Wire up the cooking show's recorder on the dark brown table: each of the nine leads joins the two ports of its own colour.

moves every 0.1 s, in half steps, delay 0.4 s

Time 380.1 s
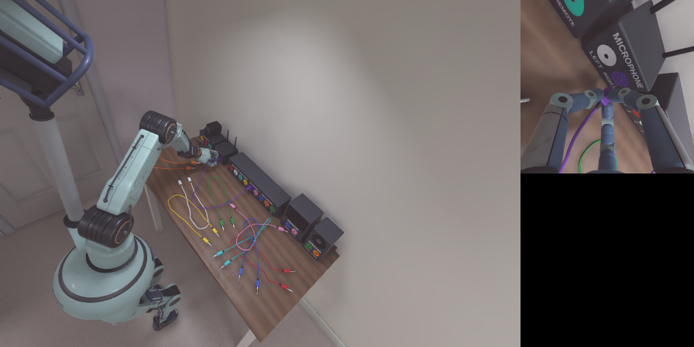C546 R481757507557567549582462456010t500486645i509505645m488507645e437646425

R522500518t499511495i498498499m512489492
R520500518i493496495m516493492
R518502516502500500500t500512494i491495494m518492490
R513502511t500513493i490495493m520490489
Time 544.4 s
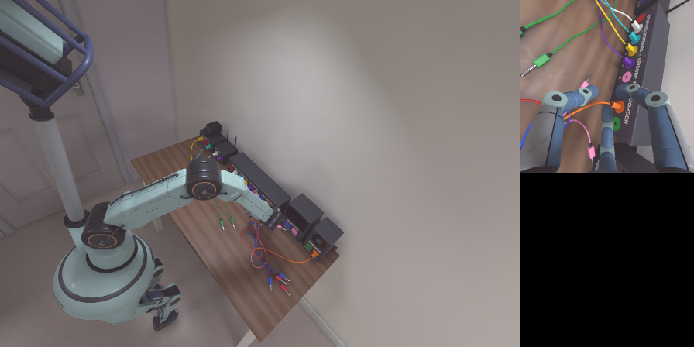C546 R542741417480569569575466556030t500477647i520511646m480511647e487641366

R498516500498492500500
hold
R500500500
hold
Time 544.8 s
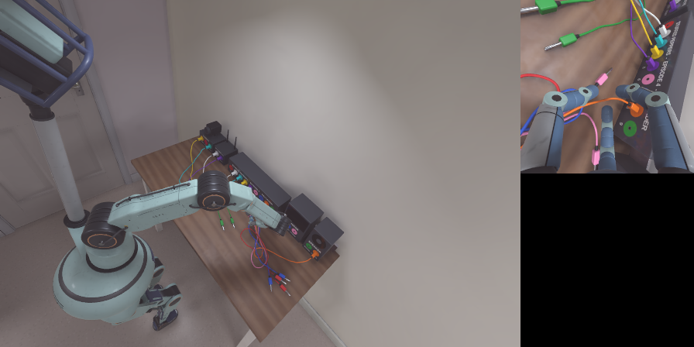C546 R544751413470572562564467569030t500477647i520511646m480511647e495654366

R498500502
R494498518500498498500
R486496536
R476506550500498500500
R473520551
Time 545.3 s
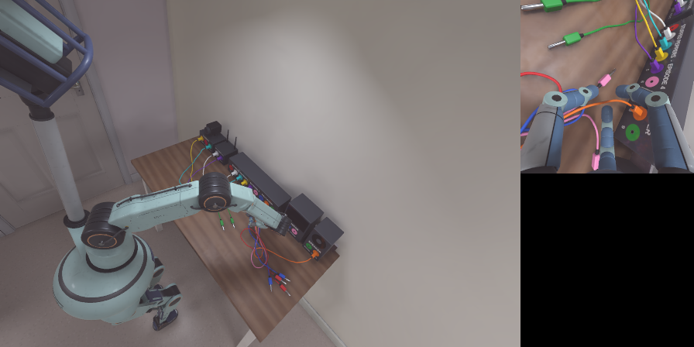C546 R544753413467573560562468572030t500477647i520511646m480511647e496656366

R481534535
R492542512
R500542498
R503536493
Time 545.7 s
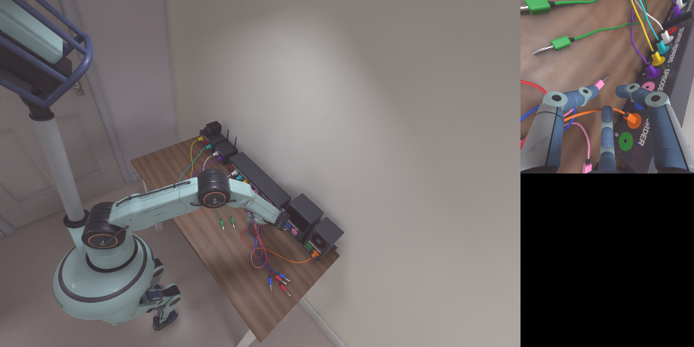C546 R541753420467573560560468573030t500477647i520511646m480511647e495655370

R503530493
R502524498
R502514500
hold
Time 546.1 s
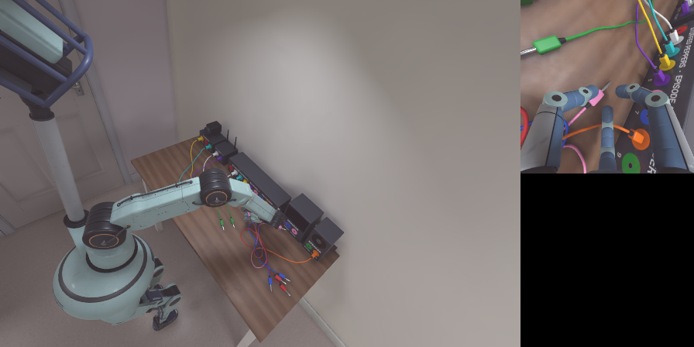C546 R539761424467573560560468573030t500477647i520511646m480512647e496659373

Rm498499500
hold
Rt500505500i495498500m503496500
R500504500t500511500i490495500m508494500
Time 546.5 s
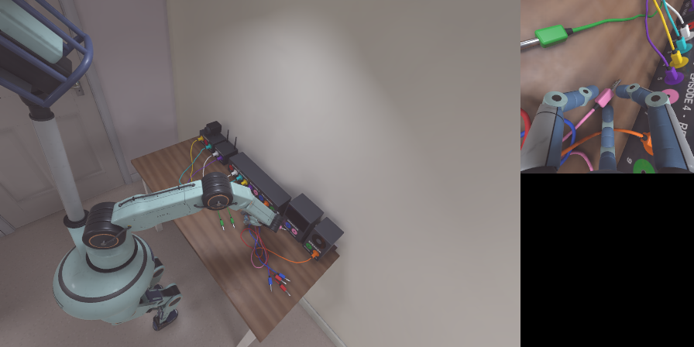C546 R539766423467573560560467573029t500478646i520511646m482512646e497663372

R500506500t500511500i490495500m509494500
Rt500503499i495497498m504497499
Rt500510495i488493493m513491493
Rt500517491i482489488m520486487
Ri483490489m521485486
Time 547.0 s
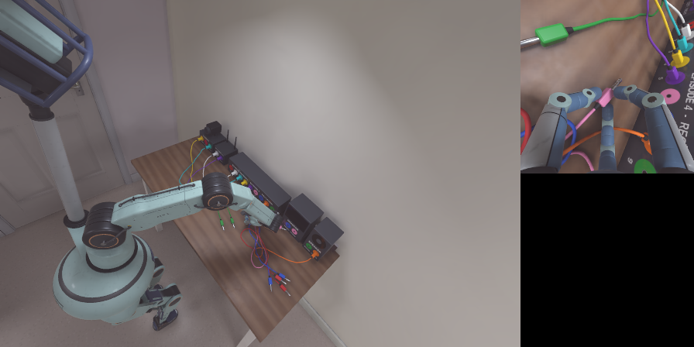C546 R539767423467573560560468573017t500485647i514509647m486509646e497663372

Rm520486487
Ri486492491
hold
Rt500517491
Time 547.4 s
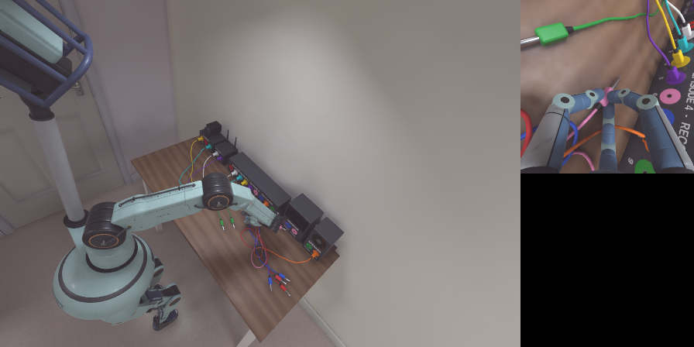C546 R539767423467573560560467573008t500487646i507504643m489509646e497663372

hold
R497496503
R495486505500504500500
R495480507502512502500
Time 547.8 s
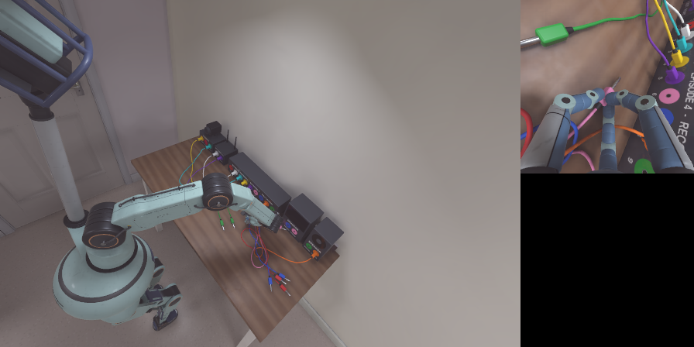C546 R539767423467573560561467573006t500487647i504503641m489509647e497663372

R497476507505520503500
R497476507507526503500
R494478508507532503500
R492482510508534500500
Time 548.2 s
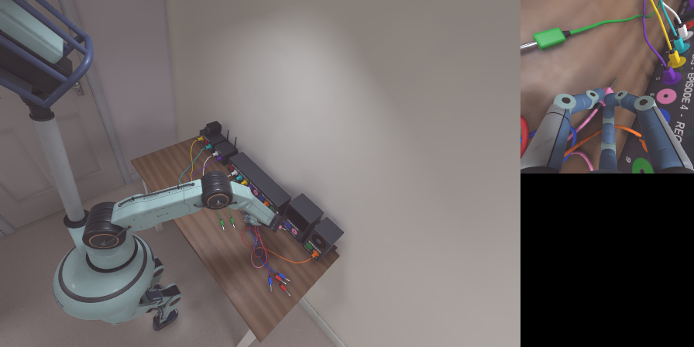C546 R539765424468572561562467571005t500487647i502503641m489509647e497662372

R490482510508536500500
R489486513508536500500
R487488515508534500500
R485492518510534500500
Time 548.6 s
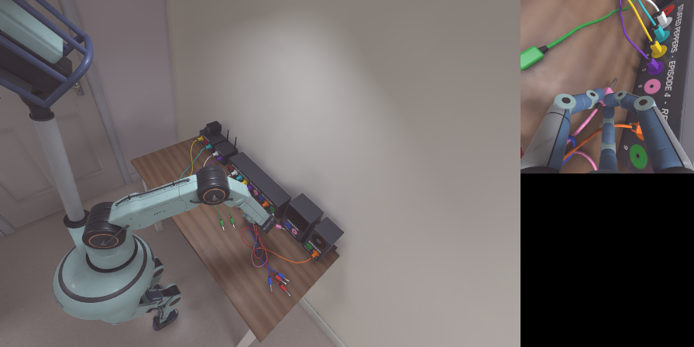C546 R538760426481569570576465555005t500487647i502502641m489509647e494654371

R485494518510536500500
R485496518508534498500
R485496518507534496500
R486496520507536496500
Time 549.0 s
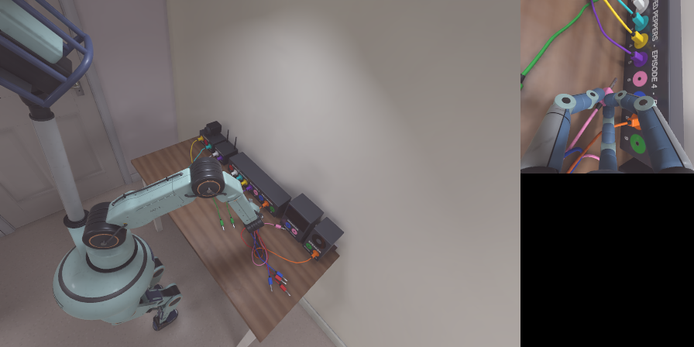C546 R536757428498565576587463533005t500487647i502502641m489509647e489646372

R486498520507536496500
R486500522509536496500
R488498521509536496500
R493500522507536494500
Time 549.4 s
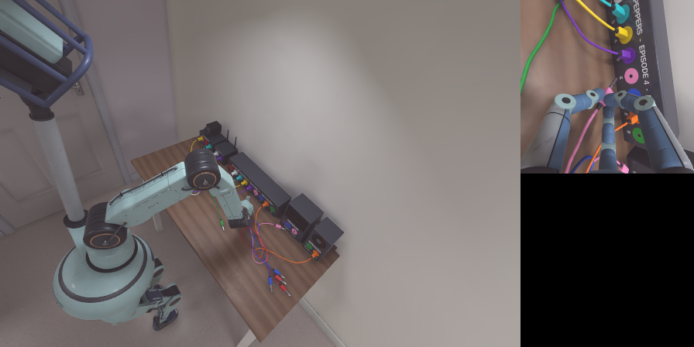C546 R533756433522558578592460504005t500487647i502502641m489509647e485641375

R495502522507536494500
R501504522505532495500
R505504521503528495500
R508506519503522495500
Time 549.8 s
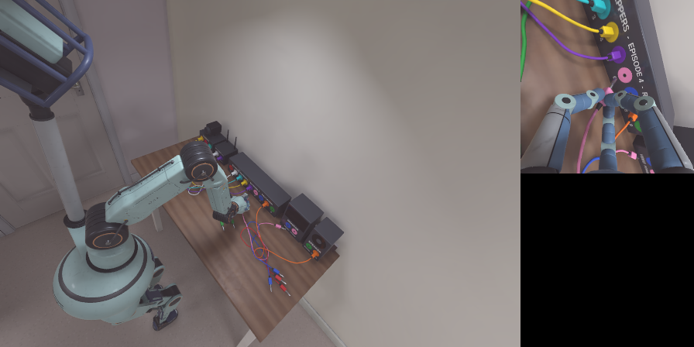C546 R531755437544553573588458477005t500487647i502502641m489509647e481640382

R510508516503516495500
hold
R503500503
R500500502500502500500
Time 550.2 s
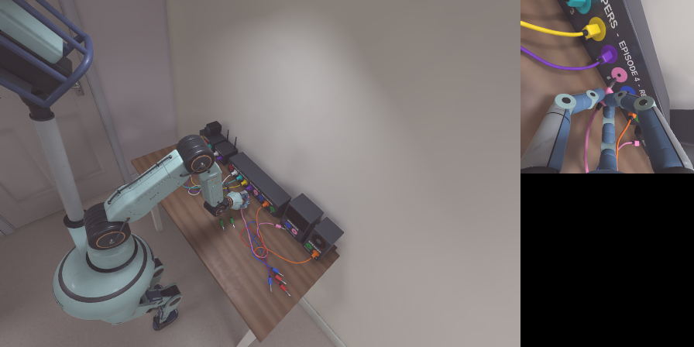C546 R531756442561548563579457457005t500487647i502502641m489509647e477641392

hold
R500500500
hold
hold
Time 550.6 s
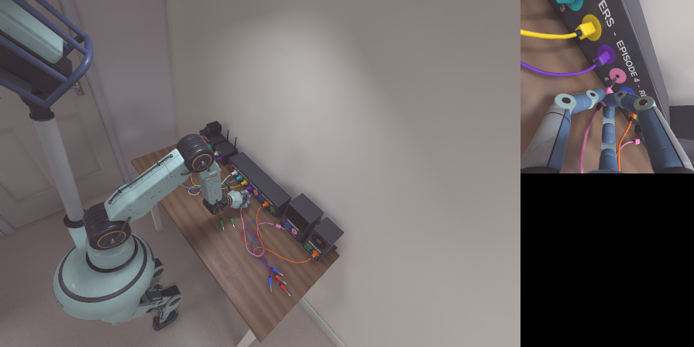C546 R533757443565547560576456452005t500487647i502502641m489509647e476644395

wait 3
R501498504497504505500
R504496507492508510500
R506496509490512510500
R506498507490512510500
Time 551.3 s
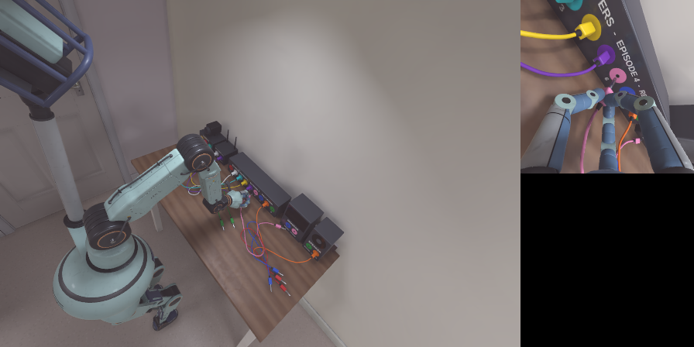C546 R533757443565547559576456452005t500487647i502502641m489509647e476644395

hold
R500498502
R500500500498500500500
hold
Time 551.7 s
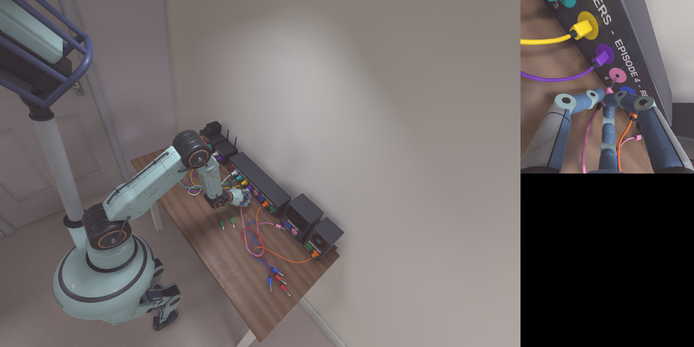C546 R534757444566553554575458450005t500487647i502502641m489509647e473641396

hold
hold
hold
hold
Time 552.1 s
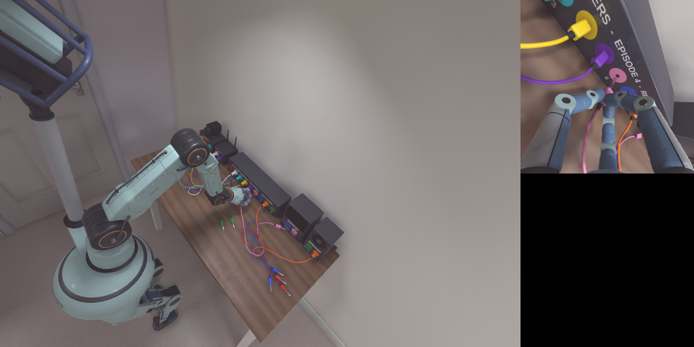C546 R534756445566556550575458449005t500487647i502502641m489509647e471639396

hold
R500500500500502500500
R503500503i490494494m520485486
R506500507500502500500
R506500507
R508498508
R510498508
R508500506
